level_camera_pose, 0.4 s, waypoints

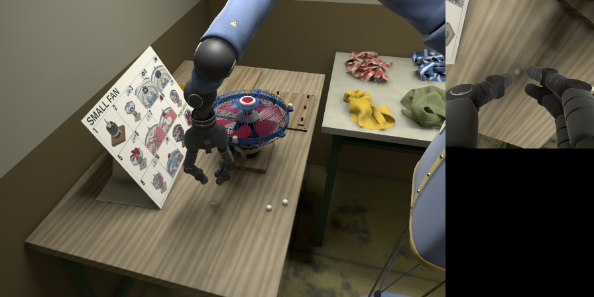R -62 691 748, 3 100 1, 99 -3 15, 18, tips 0 -21 177, 15 19 178, -15 20 178. Base. Camera 782, -3 62 78, 100 4 0
R485673437503600501599497515018t500500500i500500500m500500500 B500500500

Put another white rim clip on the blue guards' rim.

R484693436502600500598498521019i500499500
